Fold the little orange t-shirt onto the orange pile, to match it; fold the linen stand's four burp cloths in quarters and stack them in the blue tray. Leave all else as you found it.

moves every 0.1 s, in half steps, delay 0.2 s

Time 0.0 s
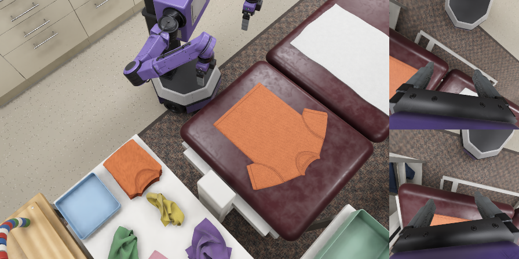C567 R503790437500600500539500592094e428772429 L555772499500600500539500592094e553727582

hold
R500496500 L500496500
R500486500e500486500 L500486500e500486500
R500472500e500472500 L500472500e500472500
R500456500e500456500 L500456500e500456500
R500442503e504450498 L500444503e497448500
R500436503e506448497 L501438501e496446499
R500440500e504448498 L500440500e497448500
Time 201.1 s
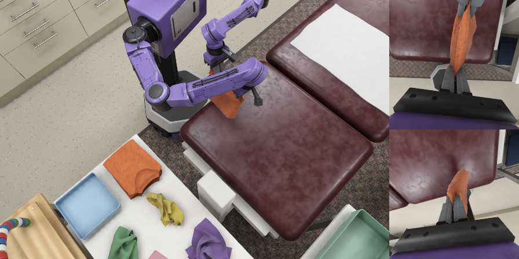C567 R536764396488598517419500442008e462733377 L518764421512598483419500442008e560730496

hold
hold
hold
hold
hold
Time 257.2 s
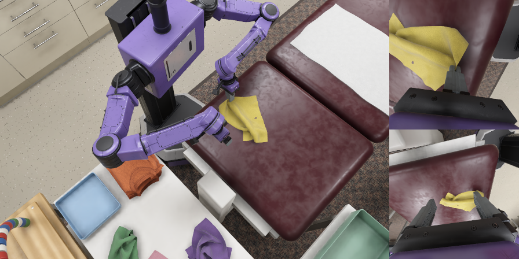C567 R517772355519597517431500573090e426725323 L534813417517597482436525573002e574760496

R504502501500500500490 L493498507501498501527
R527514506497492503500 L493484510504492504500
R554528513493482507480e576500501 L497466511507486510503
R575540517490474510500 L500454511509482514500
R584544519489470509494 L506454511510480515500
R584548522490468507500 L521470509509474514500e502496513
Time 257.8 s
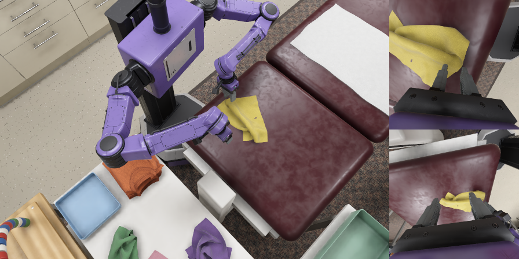C567 R522775356515597516427500568070e436725323 L533810419514598485432521570032e574758496

R580552527490464504494 L540488508507466513500e498506523
R578556528490462504500 L554504507506460511500
R580558527490462504493 L561508506504458510500
R580558527490462504500 L562510507504456510500
R580558527492462503494 L561510506503456508500
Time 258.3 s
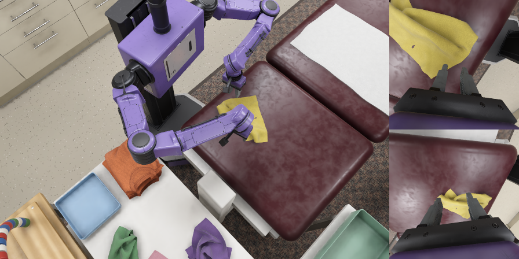C567 R540786361505599512412499548051e460727328 L540806421507600493416510554032e574758500

R580558527492462503500e590544553 L561510506503456508500
R580558527492462503494 L558510506504458510500
R580560527490462504500 L561510506504458510500
R581558525490462504493 L561510506504458510500
R581558525490462504500 L560510507504458510500
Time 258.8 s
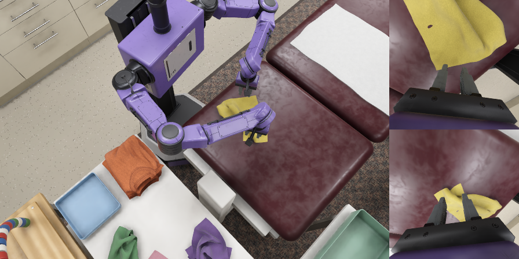C567 R557799366498600507402497521039e479736340 L553808422501600498403502524032e573759505

R576554525492464503500 L555508506503460508500
R554538519494474500500 L538506503503472506500
R527520509496486499500 L520502502
hold
hold
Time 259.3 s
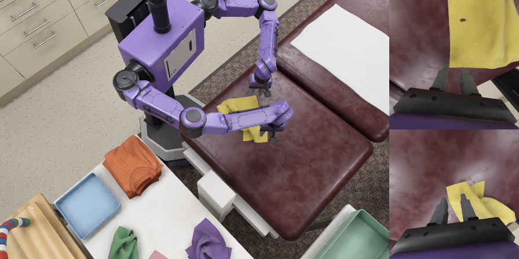C567 R572810371494600501400494497032e493743357 L564810423495600500400495497032e572759507

hold
hold
hold
hold
R501498501
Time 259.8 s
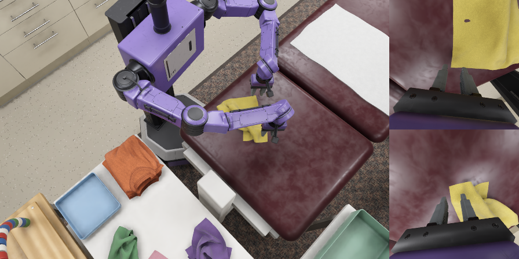C567 R572810371495600500400495496032e493743357 L565810423495600500400495496032e572759507

hold
hold
hold
hold
R499520499500502500500 L498520496500498500500e496518499
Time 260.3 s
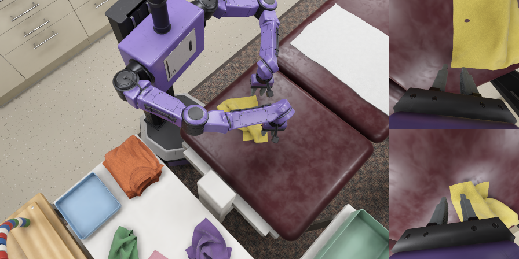C567 R572810372495600500400495496032e493743358 L565810423495600500400495496032e572759507

R498540496500504500500 L500540494499496501500
R500556494 L500556492499494501500
R500556494500504500500 L501554493500494500500
R498540496500504500500 L497538494
R493520499500504500494e494516494 L494520497499498499493
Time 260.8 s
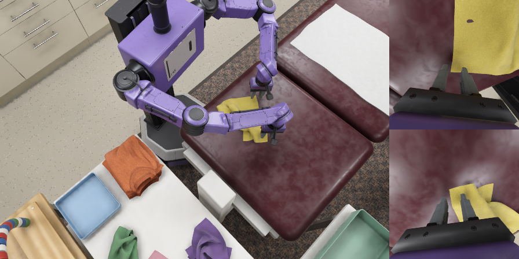C567 R572817371494600500400494498032e494747359 L565817422494600500400494493032e571764506

R493504499 L493506499
R490502499500500500491 L492502500500500500494
R492502500 L493500499500500500500
R493504499500500500492 L493502499500500500492
R493504499 L493502499
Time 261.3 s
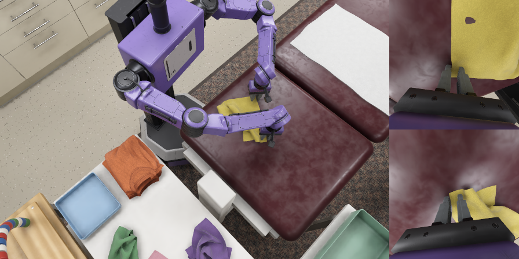C567 R571820371494600500400494500019e493748357 L563820422495600500400495493018e571765506

R493504499500500500495 L491502497500500500494
R493504499500500500495 L493502499500500500494
R496504499 L496502499
R496504499 L497502500
hold
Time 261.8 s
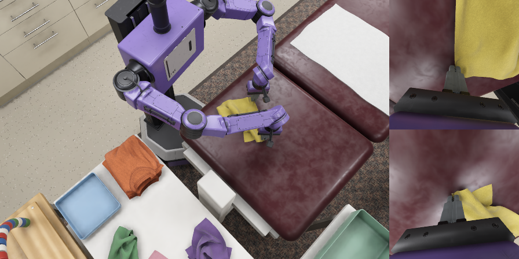C567 R570820371495600500400495500003e492748355 L562820421495600499400495493002e571765505

hold
hold
R496490499500496497500 L496488499501498499500
R491474497500492494500 L493472499501498496500
R490460496500490492500 L490458499501496493500
R487450496500492492500 L487452499501498490500
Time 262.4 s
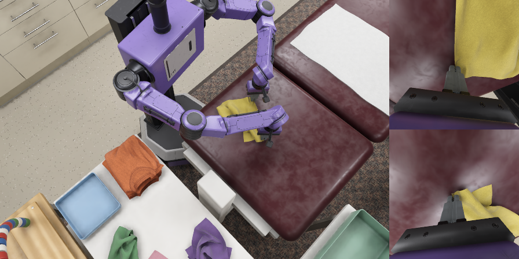C567 R569819371495600500400495499003e490747353 L561819421496600499400496492002e571764505

R476440496500498494500 L487442499501502493500
R465430497500506497500e464458457 L489432497500510497500
R453424494500512500500e458454454 L490424496500516500500
R448422494501514501500e459452458 L487420496500518500500
R448420494501514501500e458450463 L487420496500518500500
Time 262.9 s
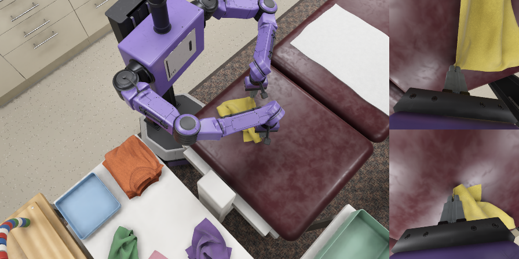C567 R564807370500600500400500497003e484739344 L559807421500600500400500494002e573758503

R448418494501514501500e457446467 L487418496501518501500
R449418495501516501500e460448473 L489420497501516501500
R449418495500516503500e457450475 L489420497501518501500
R442420503500522503500 L491422497500524500500
R437420511500530503500 L493420499500530500500
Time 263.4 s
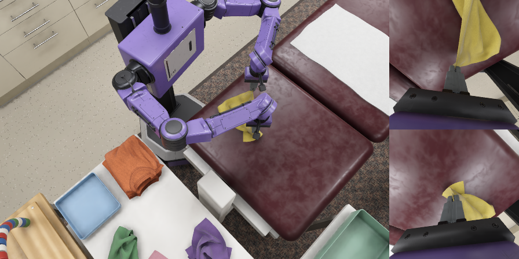C567 R553790369501600500400501508003e474728337 L557790420500600500400500507002e575750500

R433420518500536500500 L494420500500534500500
R433418521500538500500 L496420502500536500500e504456487
R431418523501538501500 L496420502500538500500
R431418520500538503500e449442498 L496420502500538500500
R431420520500538503500 L496420502500538500500
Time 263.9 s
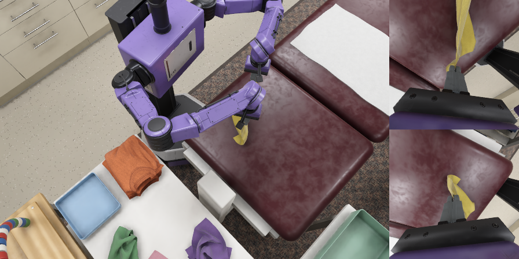C567 R540773372501600500405501530003e463714334 L555773420500600500405500530002e576740498

R430422524500538503500 L494424503501536499500
R429434537501540501500 L493434504501538499500
R426446548501542501500 L489448509500540500500
R424458560501544501500e454452517 L486460512501544501500
R428464558500542503500 L488466513500542500500
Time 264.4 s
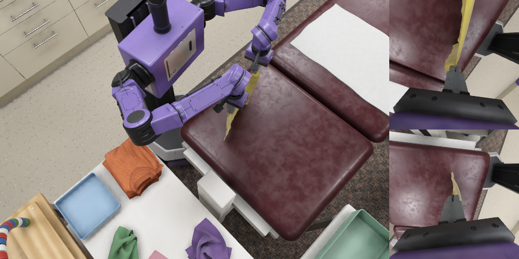C567 R525757377501600500417501555003e451702335 L554757421501600500417501555002e575729497

R449476542500530503500 L492476509500530500500
R472486520
hold
hold
R500500500
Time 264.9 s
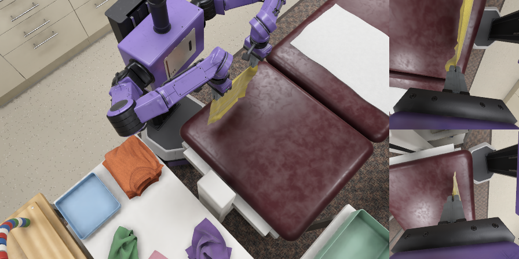C567 R514751386500600499431501573003e445696338 L552751423500600500432500573002e575725498

hold
hold
hold
R500500500
hold
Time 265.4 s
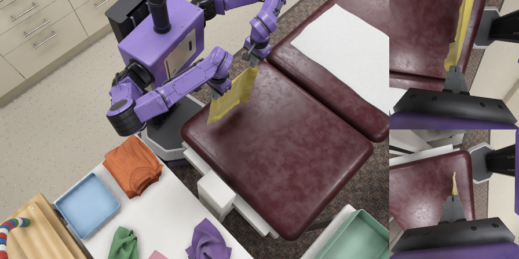C567 R514751386500600500431500573003e445696338 L552751422500600500432500573002e575725498

hold
R499498501
hold
hold
hold
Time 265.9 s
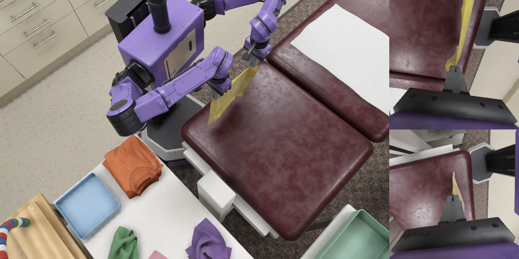C567 R514751387500600500431500573003e445696338 L552751422500600500431500573002e575725498

hold
hold
hold
hold
hold
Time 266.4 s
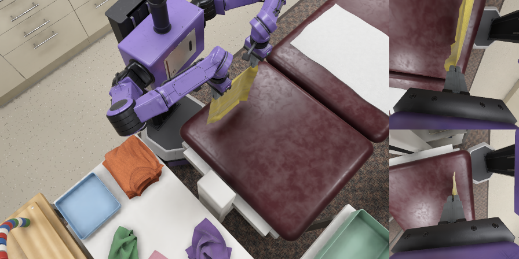C567 R514751387500600500431500573003e445696338 L552751422500600500431500573002e575725498

hold
hold
hold
hold
hold
